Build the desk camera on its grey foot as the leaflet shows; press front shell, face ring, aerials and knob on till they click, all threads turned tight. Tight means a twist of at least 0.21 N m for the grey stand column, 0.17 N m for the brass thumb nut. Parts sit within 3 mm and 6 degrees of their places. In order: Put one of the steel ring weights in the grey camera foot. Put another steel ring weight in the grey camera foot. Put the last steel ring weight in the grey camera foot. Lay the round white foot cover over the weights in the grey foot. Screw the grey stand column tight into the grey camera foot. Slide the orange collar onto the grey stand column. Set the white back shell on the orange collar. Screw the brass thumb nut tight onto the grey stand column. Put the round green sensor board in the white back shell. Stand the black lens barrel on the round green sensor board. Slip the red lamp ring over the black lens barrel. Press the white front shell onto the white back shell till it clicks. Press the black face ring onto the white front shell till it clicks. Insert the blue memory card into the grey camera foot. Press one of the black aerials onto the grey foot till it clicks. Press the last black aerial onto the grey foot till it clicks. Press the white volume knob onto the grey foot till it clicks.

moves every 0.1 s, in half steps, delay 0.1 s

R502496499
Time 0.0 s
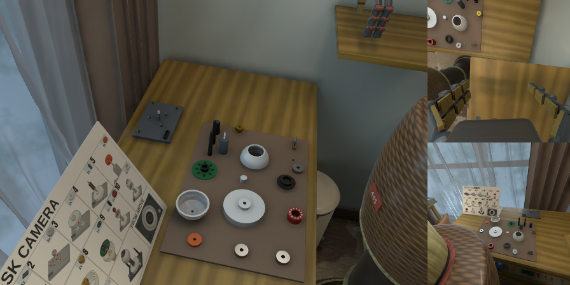C544 R616622501500600499503501600132e631475432

R491496495
R474498490500502500500
R453500482
R434500475500504500500
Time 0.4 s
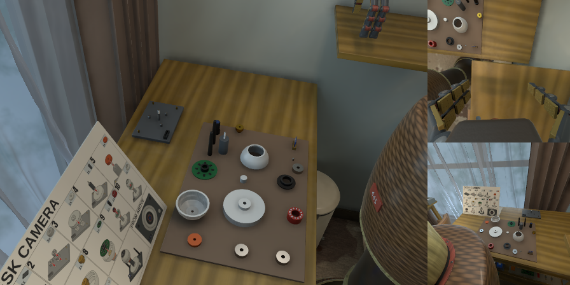C544 R610622500501600499504501600132e628475432

R421500463502504501500
R414500452501506502500
R415502442499506502500
R419502433499504502500
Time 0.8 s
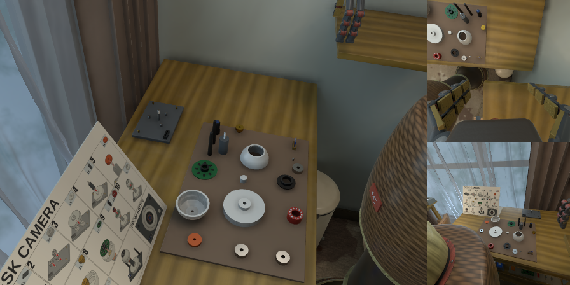C544 R592623491501600500508500600132e620475427

R426502426499504502500
R432502420499506502500
R440502414499506502500
R448502408499504504500
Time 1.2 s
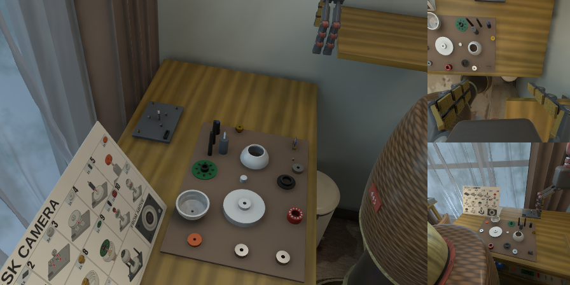C544 R576624473501600501512499599132e614473420

R457502404497504503500
R465504398498506501500
R474502397498506501500
R481502394498504501500
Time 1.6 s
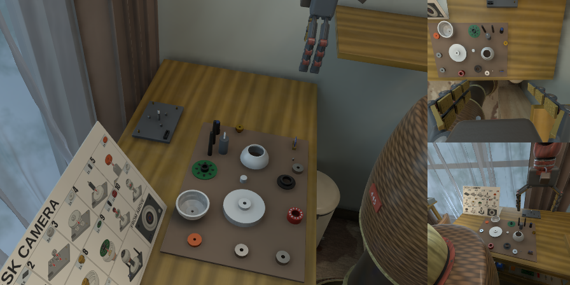C544 R568625455501600501516499599132e611471410

R492502400498504501500
R501502411498504501500
R505500431498504501500
R506500452
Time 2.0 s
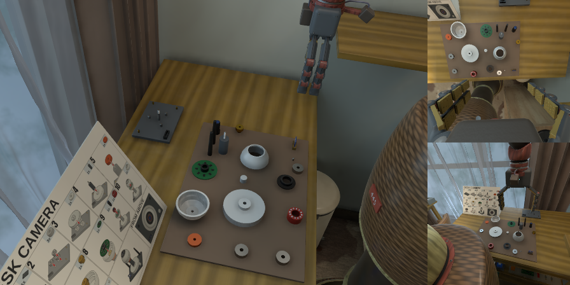C544 R567626437501600501519499598132e612469401

R506498473
R505498489498500501500
R502498499
hold
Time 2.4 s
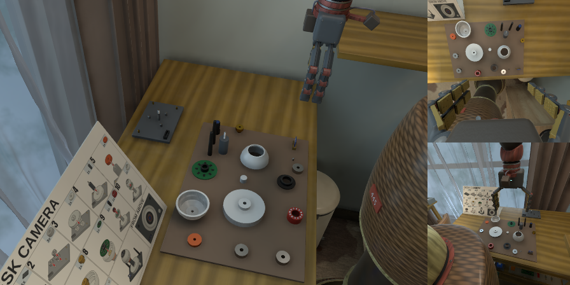C544 R567626434500600500519500598132e613468400

hold
hold
R503496497
R505494497
R505494497
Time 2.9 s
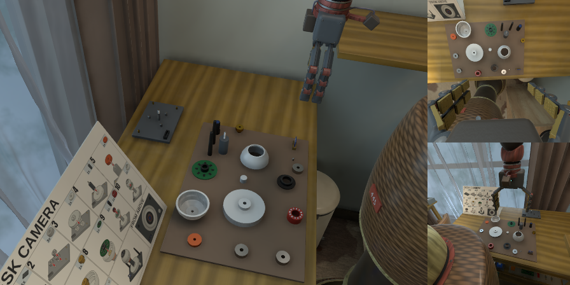C544 R568626434500600500519500598132e613468400

hold
hold
hold
R502500499
R502508499e498512501
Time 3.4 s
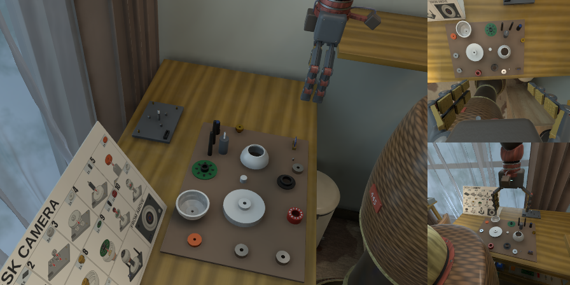C544 R568626434500600500519500598132e613468400

R502522499e498526501
R502536499e496538501
R502544499e493544504
R502548499e490546505
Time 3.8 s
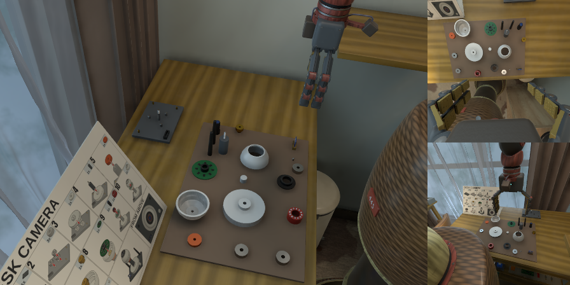C544 R568633434500600500519500598132e612475400

R502544499e493544504
R502536499e498540501
R502532499e500538500
R502534499e498540501
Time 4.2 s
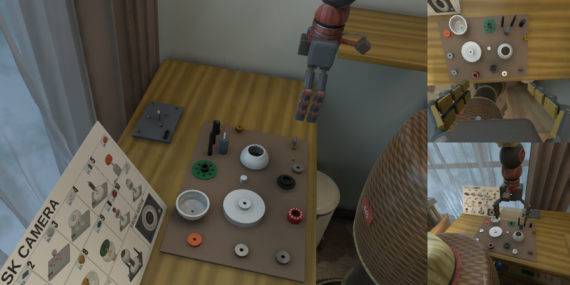C544 R568642434500600500519500598132e612484401

R502536499e498540501
R501538498e496542501
R501538498e496542501
R502536499e498540499
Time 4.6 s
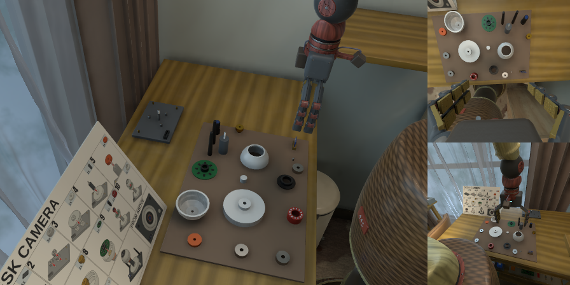C544 R568651433500600500519500598132e612492401

R502536499e498540501
R502534499e498540501
R502534499e498538499
R502534501e498538499
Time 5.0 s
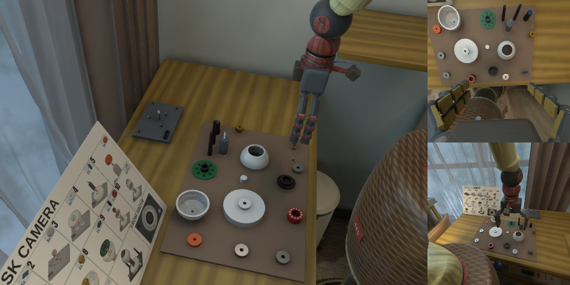C544 R568658433500600500519500598132e612500401

R502532499e500538500
R502524499e506534495
R502510499e506522495
hold
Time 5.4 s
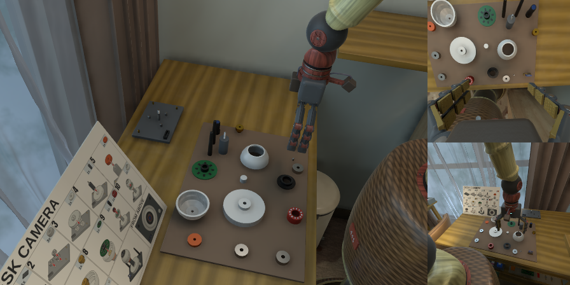C544 R568664434500600500519500598132e613507400

hold
hold
hold
hold
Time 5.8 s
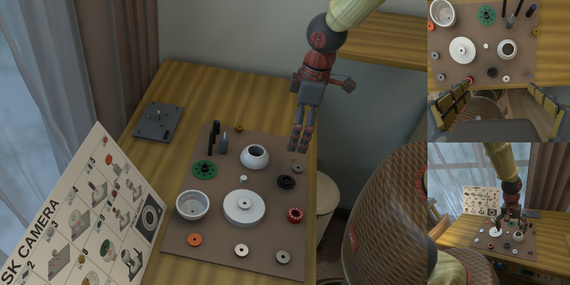C544 R568664434500600500519500598132e613507400

B504497500
B510492500
B515489500
B514490500
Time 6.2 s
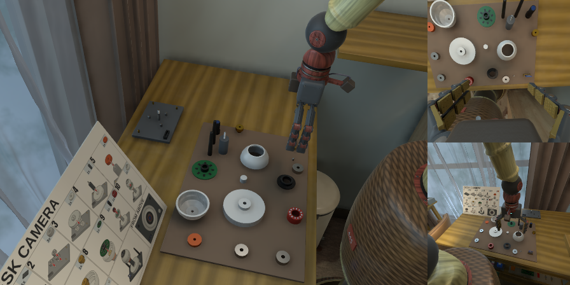C544 R566664435500600500519500598132e609507402

hold
hold
hold
hold
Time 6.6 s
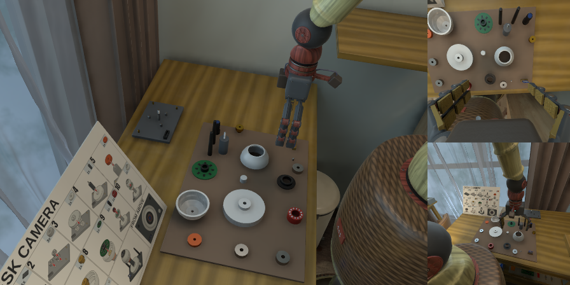C544 R563664438500600500519500598132e609506403

hold
hold
hold
hold
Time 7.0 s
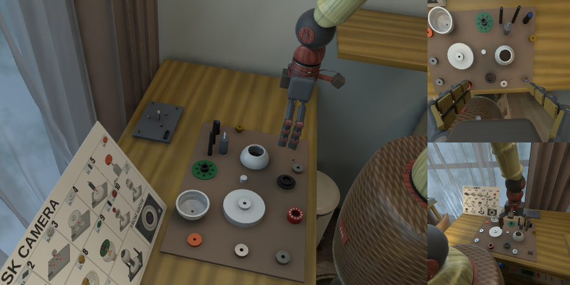C544 R562664438500600500519500598132e608507404

hold
R503486484500504500460
R499476466500512500460
R498476437500522500460
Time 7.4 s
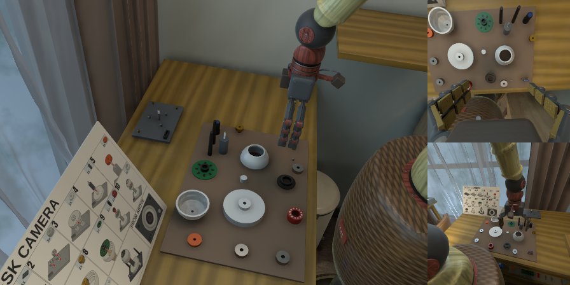C544 R563663436500600500522500598132e610505401

R498486412500530500500
R497496395499534502460
R497506389498538501460
R497514387496540501460
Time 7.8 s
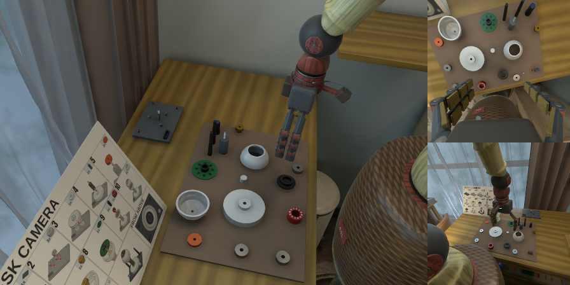C544 R562661418500600501543499590111e613503392

R497522389496540501460
R496528391498540501460
R498534391496540501460
R500542394496540501468
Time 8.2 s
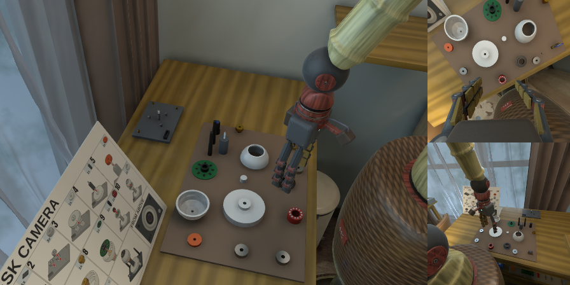C544 R560666395500600502568498574074e608505385

R498552399495540503500
R498564408495540503500
R498574420496540501500
R500580444496538501500
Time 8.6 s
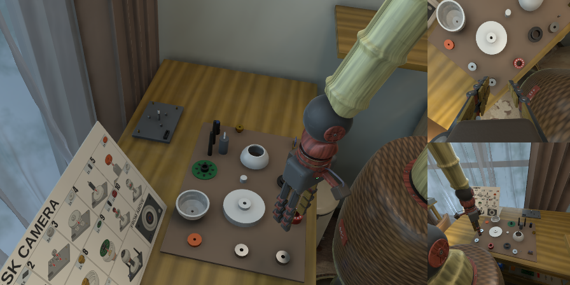C544 R559678374500600502586499551046e595513376

R500578465498532501500
R502560486498518501500
R503540497
R504520501
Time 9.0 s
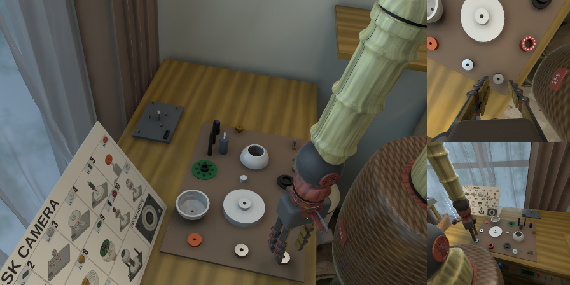C544 R559694368501600501594499535046e583523372

hold
hold
hold
hold
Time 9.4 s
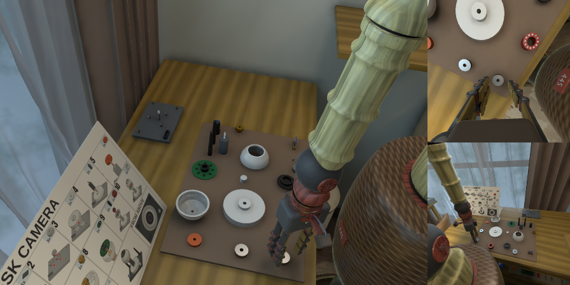C544 R559695368500600501594500535046e582523372

hold
R499498504
R500498506
hold
hold
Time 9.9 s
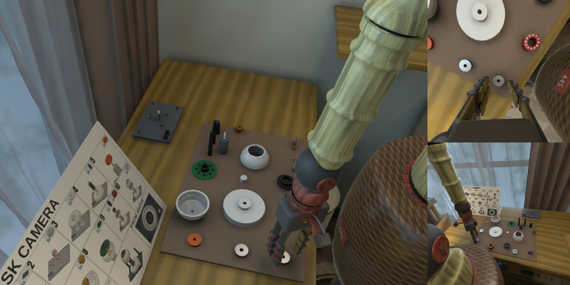C544 R559695368500600501594500535046e582524372

hold
R499506502
R499516504
R499520504
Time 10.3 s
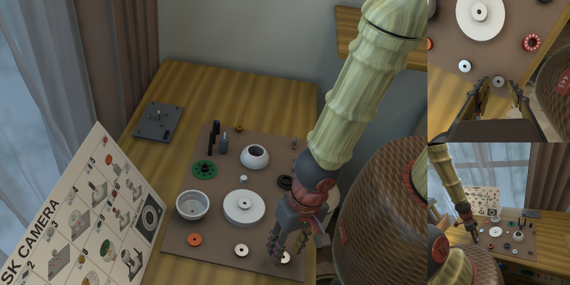C544 R559697368500600501594499535046e580525372

R499516504
R499508502
hold
R504496501499500502500
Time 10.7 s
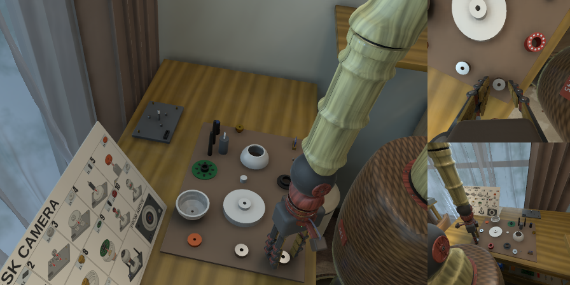C544 R558699369500600501594500535046e578527372

hold
hold
R501498502
R501502502
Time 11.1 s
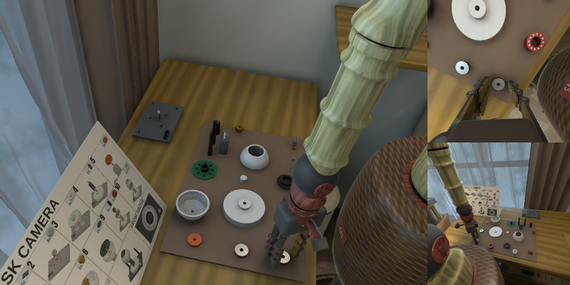C544 R559699369500600500594500535046e579527372

R501504502
R501506502
R502504501
R502504501
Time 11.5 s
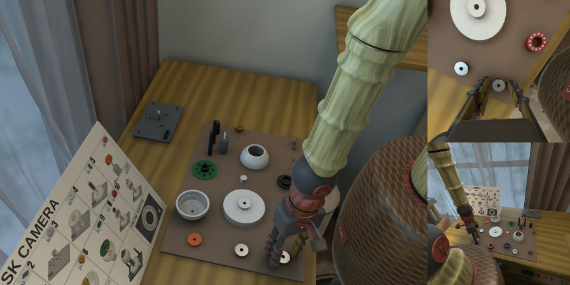C544 R559701369500600500594500535046e577529372

R500504500
R501504502
R501498502
hold
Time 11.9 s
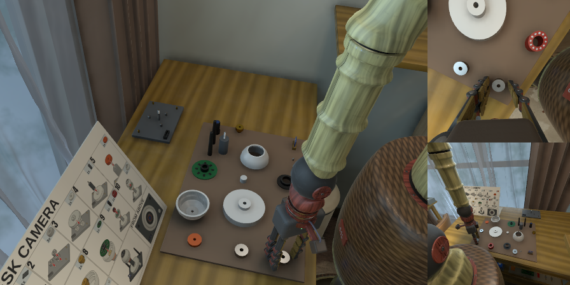C544 R559701369500600500594500535046e577529372

hold
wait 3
R501494502
R501494502498500499472
R499494502
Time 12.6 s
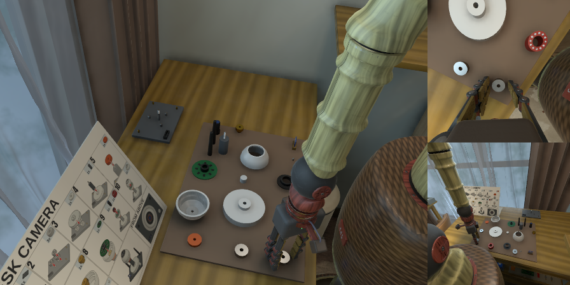C544 R559701369500600500594500535046e577529372

hold
R502496501
hold
hold
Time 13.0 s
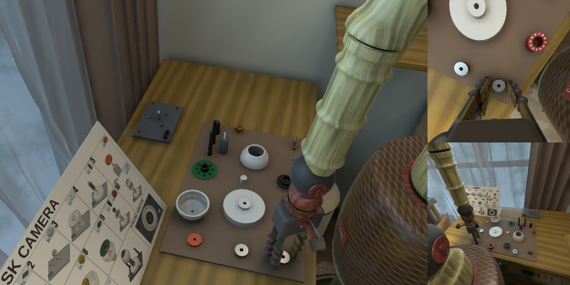C544 R558701369500600500594500535030e577528372

hold
hold
hold
hold
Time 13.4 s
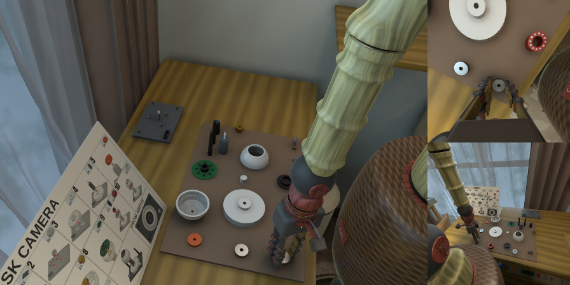C544 R558701369500600500594500535029e577528372

hold
hold
R501476502
R498456506
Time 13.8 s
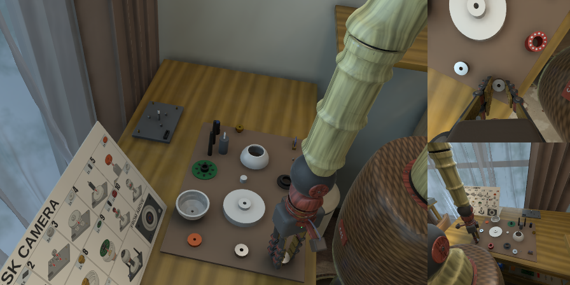C544 R558698369500600500594500535029e578527372

R485440525
R467440549
R450446573500502500500
R438456586
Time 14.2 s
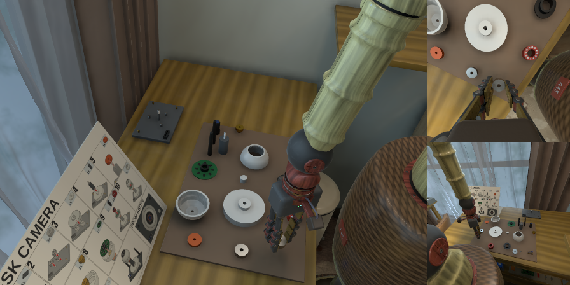C544 R550687379499600499594501534029e585519380

R434466591
R432474593
R431480595504500499500
R432482597
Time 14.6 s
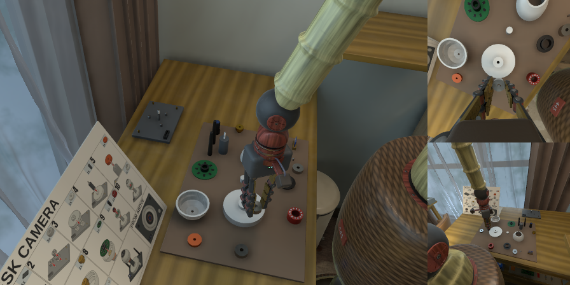C544 R538682396500600499594500534029e583519390

R432484597
R430486596
R431490595
R431492595
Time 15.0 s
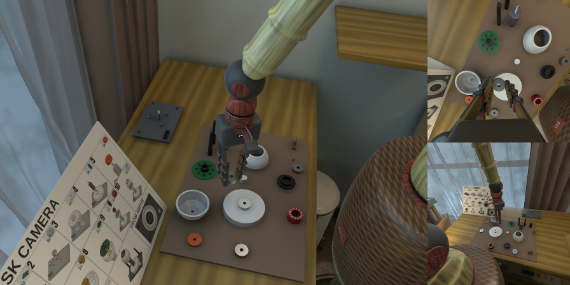C544 R523680416500600499594500534029e577522400

R431494595
R431494595501502502500
R431498595
R431500595
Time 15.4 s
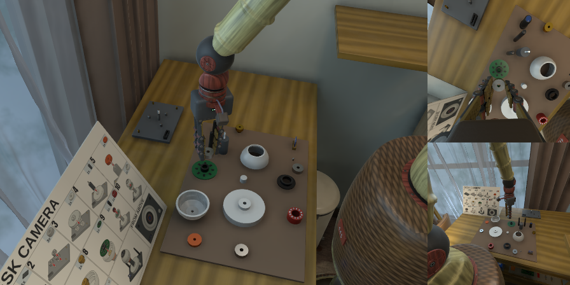C544 R506680438500600499594500533029e570529410

R432502593
R432504591
R432506591
R432510591
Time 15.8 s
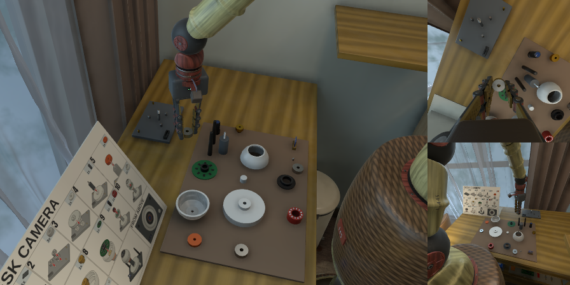C544 R494681455500600499594500533029e562540421

R433516589
R436524585
R446534572
R457540556
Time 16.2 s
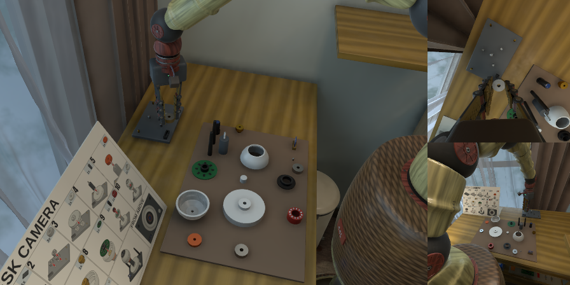C544 R480687474501600499594500533029e554555431

R477540531
R493532508
R503518497
hold
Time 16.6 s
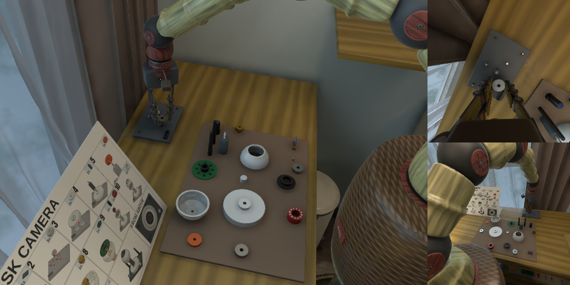C544 R477695478500600500594500533029e551563434

hold
R501496498
hold
hold
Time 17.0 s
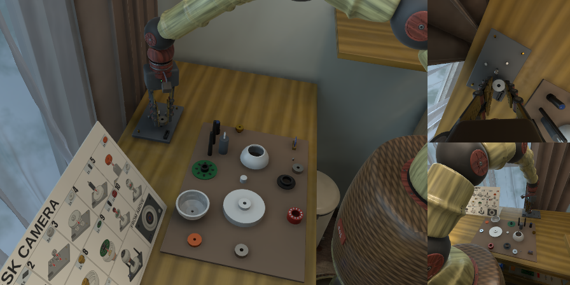C544 R477695478500600500594500533029e551564434

R503494497
R504492495
R502494494
hold
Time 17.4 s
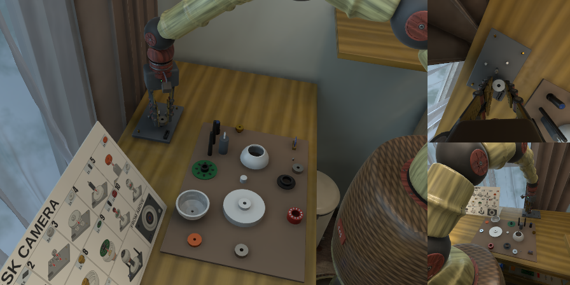C544 R477694477499600500594501533029e551563434

hold
hold
hold
R498498499
R496502501
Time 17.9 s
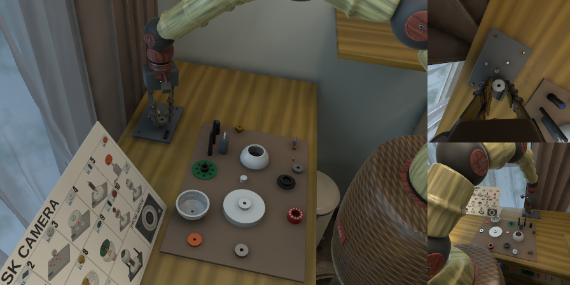C544 R477695477500600500594501533029e551564434

R498506499
R501506498
R502506499
R502506499
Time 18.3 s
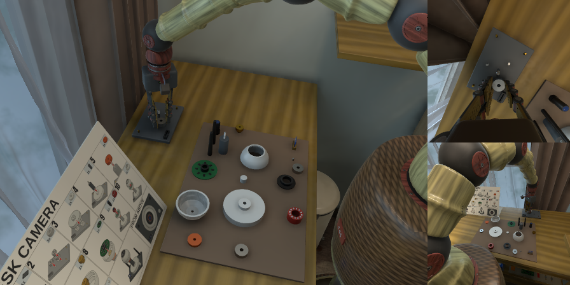C544 R476697478500600500594500533029e550565434

R502508499
R502512499
R501496498
R502496499
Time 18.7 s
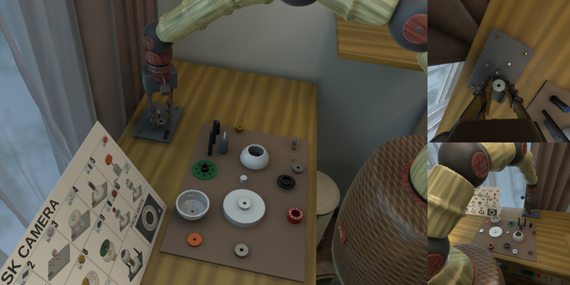C544 R476697478500600500594501533029e550566434

hold
hold
hold
hold
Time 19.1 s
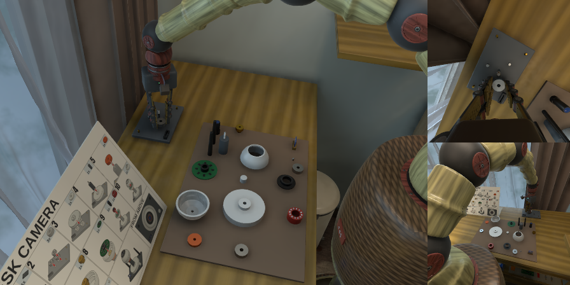C544 R476697478500600500594501533029e550566434

R503502497
R503504497
hold
R503506497
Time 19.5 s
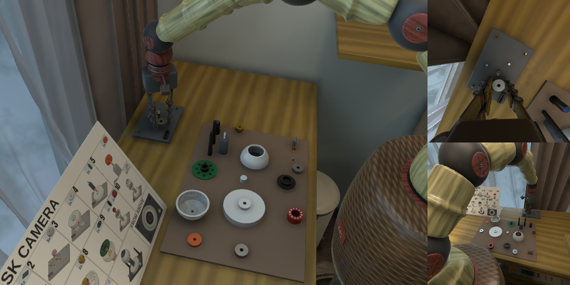C544 R476697478499600500594501533029e550566434

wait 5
R504504495
R503504497
R502504499
R502502499
R505502497
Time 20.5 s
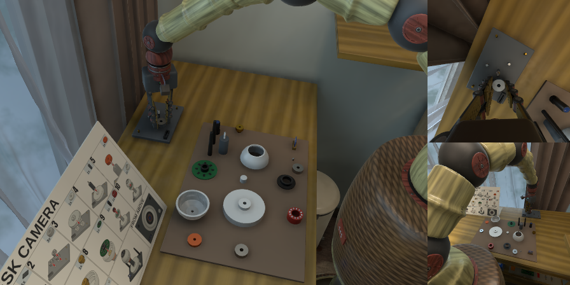C544 R476697478500600500594500533029e550566434

hold
R507502498
hold
R506504493
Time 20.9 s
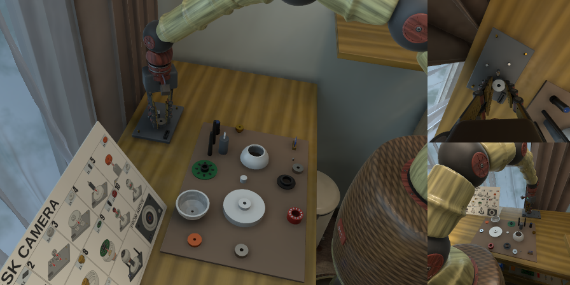C544 R476697478499600500594501533029e550565434

hold
R504504495
R502504494
R500504492
